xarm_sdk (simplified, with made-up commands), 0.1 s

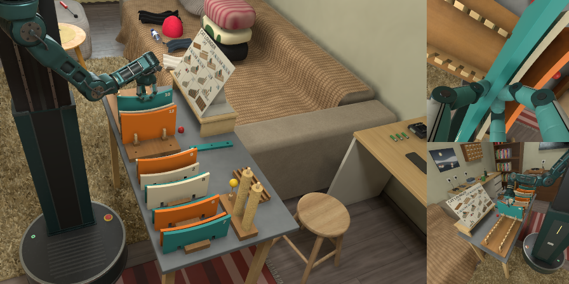R -144 428 990, 0 1 -100, 100 0 0, 5, tips 0 -19 153, 6 4 148, -5 3 151. Base. Camera 1243 49 2014, -66 36 -66, 39 91 11
arm.set_servo_cartesian([-143.8, 428.4, 990.3, -179.8, -0.3, 89.9])
arm.set_gripper_position(30)
arm.move_thumb(0.0, -19.2, 153.0)
arm.move_index(6.2, 3.6, 147.8)
arm.move_middle(-5.4, 3.1, 151.4)
base.move(0.0, 0.0, 0.0)

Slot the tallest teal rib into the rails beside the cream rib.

arm.set_servo_cartesian([-143.0, 427.7, 985.3, -178.3, -0.6, 90.1])
arm.set_gripper_position(44)
arm.move_thumb(0.0, 4.8, 140.0)
arm.move_index(-9.7, -5.4, 135.9)
arm.move_middle(17.5, -10.8, 132.4)
